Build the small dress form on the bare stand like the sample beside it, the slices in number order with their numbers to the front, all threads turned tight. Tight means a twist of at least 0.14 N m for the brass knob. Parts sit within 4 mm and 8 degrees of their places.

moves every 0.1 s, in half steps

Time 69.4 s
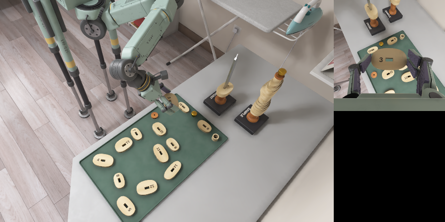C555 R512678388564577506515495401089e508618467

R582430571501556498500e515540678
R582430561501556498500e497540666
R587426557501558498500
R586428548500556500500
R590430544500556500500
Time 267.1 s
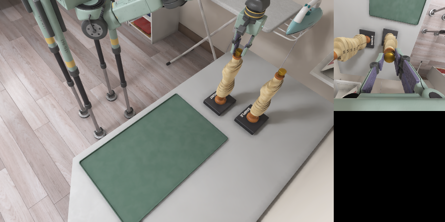C555 R576647424500600500428500570027e510622475

R500498500500612500500
R500498500500612500500
R500498500500610500500
R500498500500598500500
R500498500500584500500
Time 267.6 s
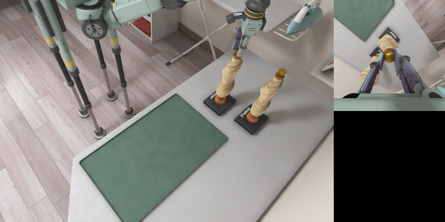C555 R576647424500600500516500599027e511623475

R500498500500558500500
R500498500500534500511
R500498500500514500500
hold
hold
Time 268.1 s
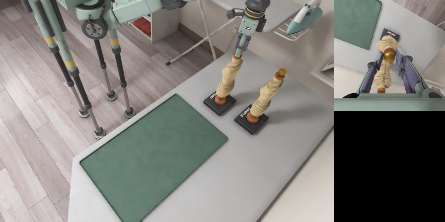C555 R576647424500600500543500590037e511623474

hold
hold
R500500500500470500500
R500500500500436500500
R500500500500408500500
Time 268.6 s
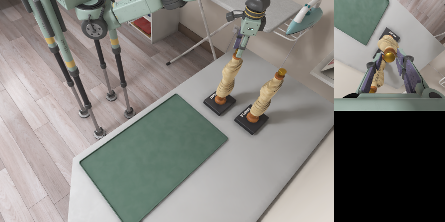C555 R576647424500600500515500599038e511622474

R500500500500396500500
R500500500500390500500
R499500502500386500500
R499500502500388500500
R500500500500386500500
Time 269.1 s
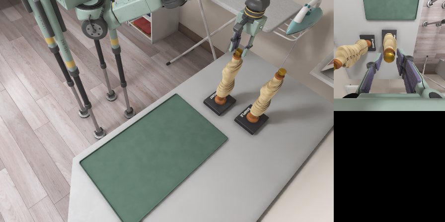C555 R576647424500600500427500568038e510622475

R500502500500388500500
R500502500500388500500
R500500500500388500500
R500498500500388500500
R500500500500388500500
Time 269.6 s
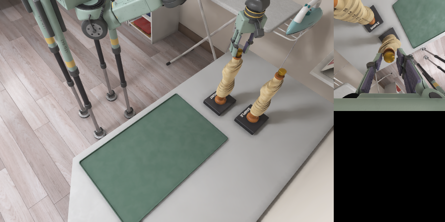C555 R576647424500600500403500476038e510621475

R500500500500388500500
R500500500500386500500
R500498500500388500500
R500500500502390501500
R500500500500388500500
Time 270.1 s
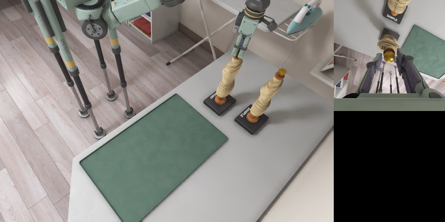C555 R576647424499600500467500406038e509619475

R500500500500388500500
R502500501501386498500
R500500500500388500500
R500500500500386500500e501502498
R500500500500388500500
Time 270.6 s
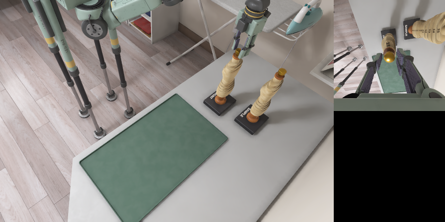C555 R576647424500600500561500421038e509618475

R500500500500388500500
R500500500500402500500
R499500502500416500500
R500500500500442500500
R500500500500468500500
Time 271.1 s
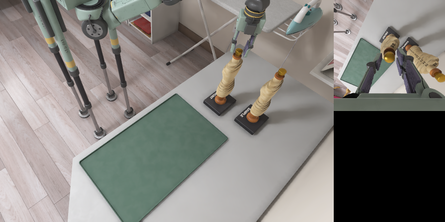C555 R576647424500600500598500481038e508618475

R500500500500486500500
hold
hold
R500500500500502500481
hold
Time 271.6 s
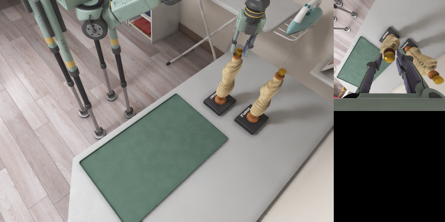C555 R576647424500600500599500484035e508618475

hold
hold
hold
hold
hold
R500500500500500500490
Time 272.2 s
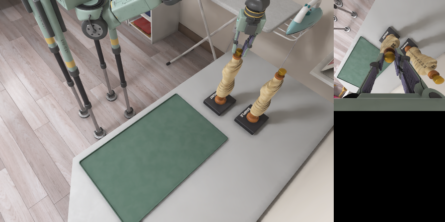C555 R576647424500600500599500484027e508618475

hold
hold
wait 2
R500500500500530500500
R500500500500564500500
R500500500500592500500
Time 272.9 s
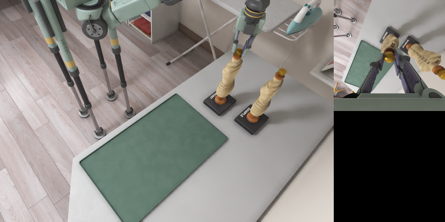C555 R576647424500600500593500464026e508618475

R500500500500604500500
R500500500500610500500
R500500500500614500500
R500500500500614500500
R500500500500610500500
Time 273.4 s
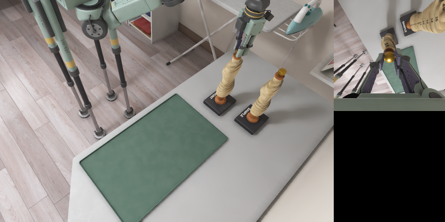C555 R576647424500600500524500403026e509619475

R500500500500612500500
R500500500500612500500
R498500499500612500500
R498500499500612500500
R500500500502612501500
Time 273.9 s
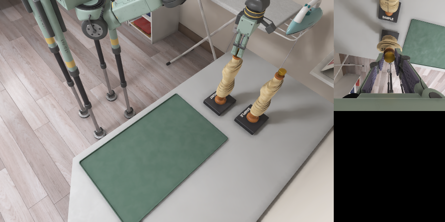C555 R576647424500600500432500427026e510621475

R500500500502612501500
R500500500500612500500
R500500500499610502500
R500500500499614502500
R500500500500612500500
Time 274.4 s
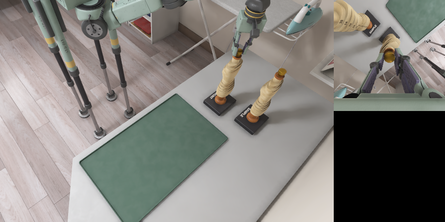C555 R576647424500600500401500516026e510622474

R500500500500614500500
R500500500500612500500
R500500500500612500500
R500500500499612502500
R500500500500610500500
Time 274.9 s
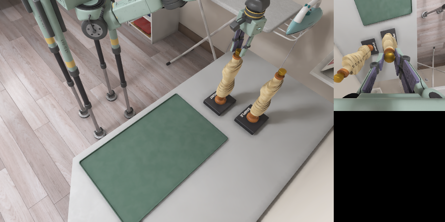C555 R576647424500600500461500592026e511623475

R500500500500610500500
R500500500500600500500
R500500500500584500500
R500500500500558500500
R500500500500534500511
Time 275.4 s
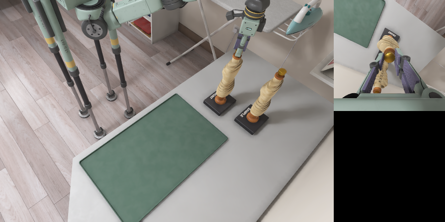C555 R576647424500600500537500593027e511623475

R500500500500516500500
hold
hold
hold
hold
R500484497500500500522
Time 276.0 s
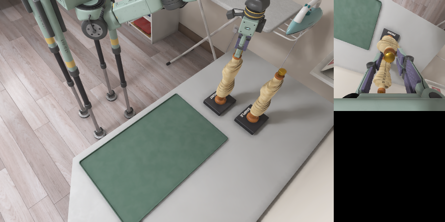C555 R576647424500600500544500590038e511623475

R496468489
R483460470
R468470452e487476471
R456488435
R449504428
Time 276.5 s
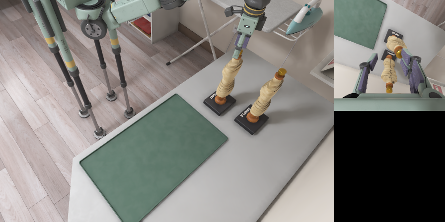C555 R570640415500600500544500590060e508618468

R447514424
R449516425
R452512427
R458508439
R467504451
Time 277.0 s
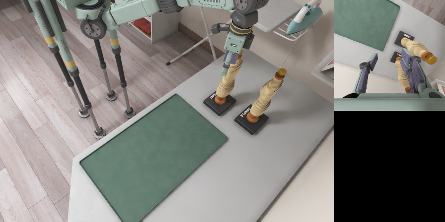C555 R557643397500600501544499590060e508619462

R477502468
R487500481
R494500491
hold
R500500500
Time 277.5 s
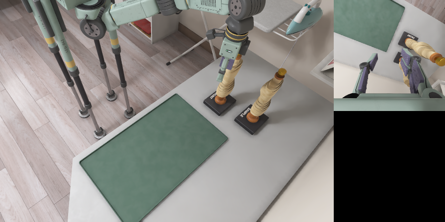C555 R554643392500600500544500590060e508619460

hold
hold
hold
hold
hold
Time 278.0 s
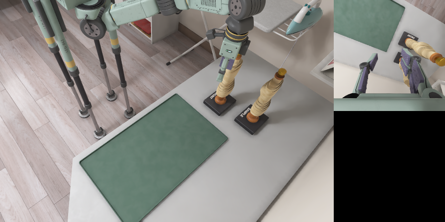C555 R554643392500600500544500590060e508620460

hold
hold
hold
hold
hold
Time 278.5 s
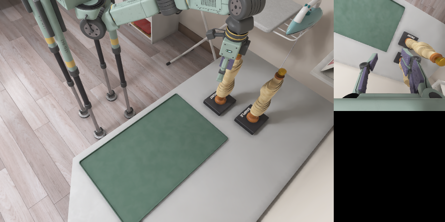C555 R554643392500600500544500590060e508620460

done
